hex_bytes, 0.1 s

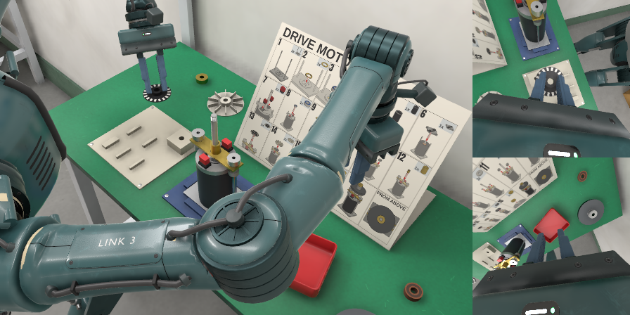R 178 541 489, -1 100 -1, 45 0 -89, 26. L -168 609 782, 15 82 -56, -96 0 -27, 22. Base. Camera 1587, 0 73 69, 100 0 0

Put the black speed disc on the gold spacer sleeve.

800800800800800800C3E918777801800800800D9F800800800
